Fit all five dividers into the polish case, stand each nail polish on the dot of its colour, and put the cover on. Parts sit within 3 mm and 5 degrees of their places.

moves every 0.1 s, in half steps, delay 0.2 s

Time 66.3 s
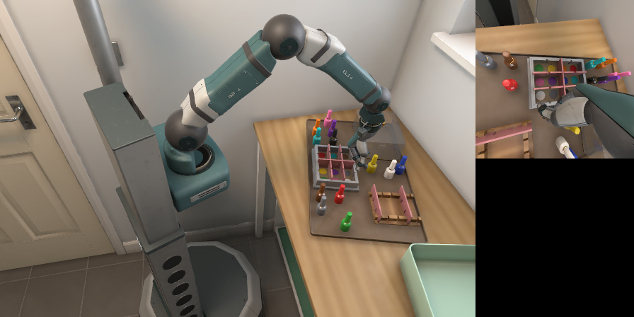C545 R601705437536578449463562569000t550552614i521548621m505541564e525596435

R557504447503534495500
R555506447503534495500
R555506449503536495500
R552508452503536495500
R548510453503536495500
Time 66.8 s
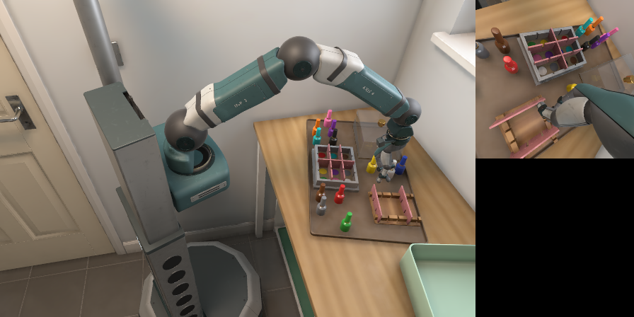C545 R615706423520579442489561578000t550552614i521548621m505541564e534607428

R543512456503536495500
R538512462503534495500
R530514470503532495500
R521514478503530495500
R511512487503522495500
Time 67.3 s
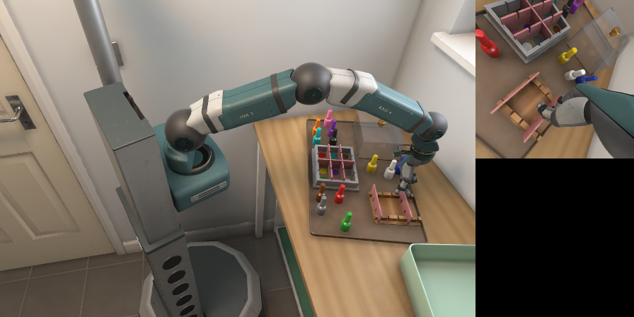C545 R626709412503580440517559579000t550552614i521548621m505541564e540620423

R505508495501512498500
hold
R500502500500502500500
hold
hold
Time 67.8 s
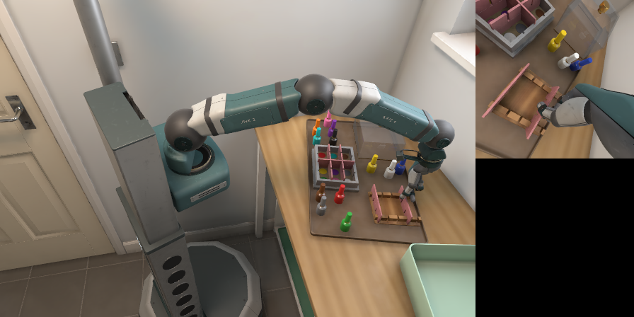C545 R628711410496581441529557577000t550552614i521548621m505541564e541623422

hold
R500500500
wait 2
R498514500
R498528499
R498530499
R498520500
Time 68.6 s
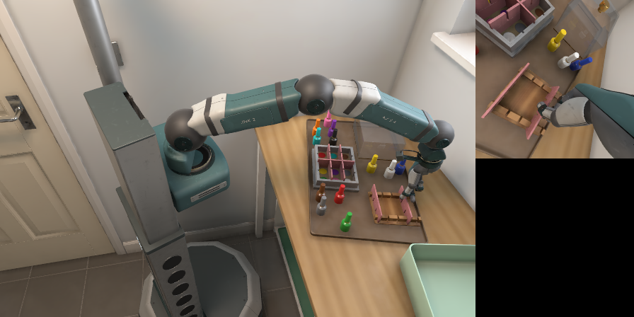C545 R627713410496581441529557577000t550552614i521548621m505541564e541624422

R498510500
R498504500
hold
hold
Rt489500503
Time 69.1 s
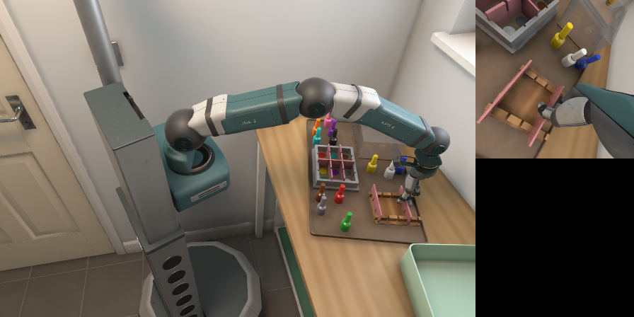C545 R627717410496581441529557577000t550552614i521548621m505541564e542625422

hold
Rt490500502
Rt491500501
Rt490501501
Rt491501501
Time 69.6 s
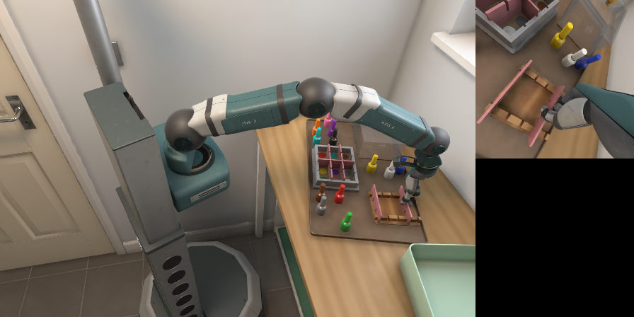C545 R627717410496581441529557577000t539552617i521548621m505541564e542625422

hold
hold
hold
R500482500
R500464500500498500500
R497458505498490500500
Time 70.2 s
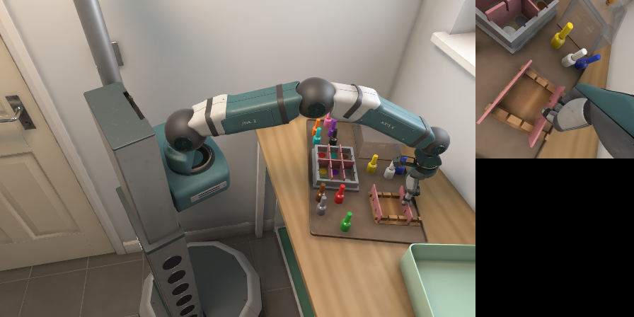C545 R627716410496581441529557577000t537552618i521548621m505541564e542624422

R495464512499482502500
R487470524497472503500
R478472534497466505500
R467474548497462505500
R460478555497462505500
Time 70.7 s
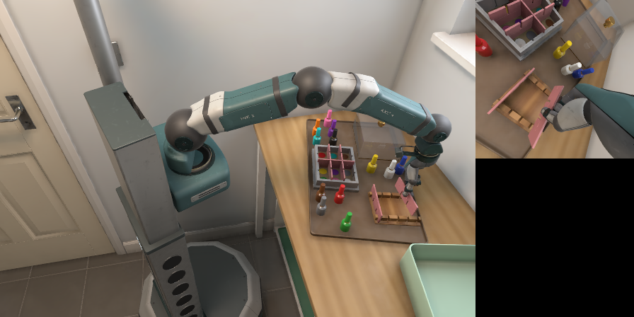C545 R625707414506580440513559579000t537552618i521548621m505541564e538616424

R455482561497462505500
R452484564497462505500
R449488566497462505500
R447490569497462505500
R447490569497462503500
